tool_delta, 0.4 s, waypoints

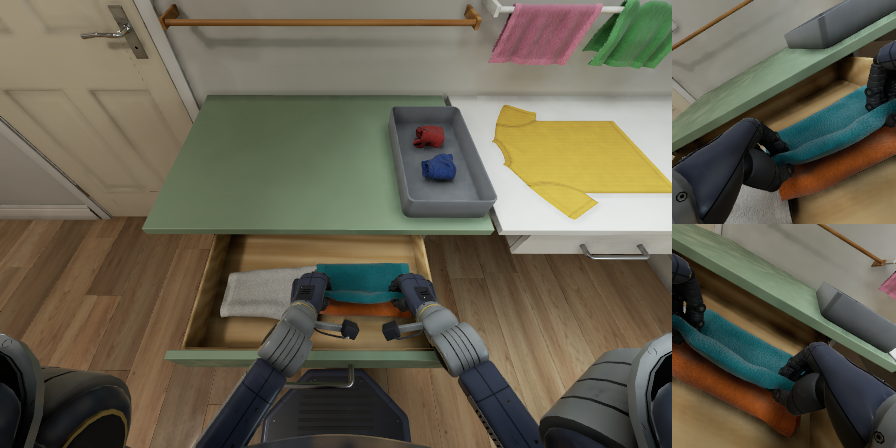R 144 658 244, -21 96 21, 0 -21 98, 5, tips 16 36 124, 21 56 126, 4 56 125, -12 57 120, -28 51 109. L -24 653 244, 21 96 20, 0 21 -98, 5, tips 15 -38 123, 21 -58 126, 4 -59 124, -13 -54 122, -27 -56 109. Base. Head 0 55. Camera 1381, 0 82 57, 100 0 0

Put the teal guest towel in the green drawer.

R499496505503500501495t502524491i499485494m500494498r500500500l500501500 L499504505498500500495t502481492i499514495m501505499r500502500l500501500
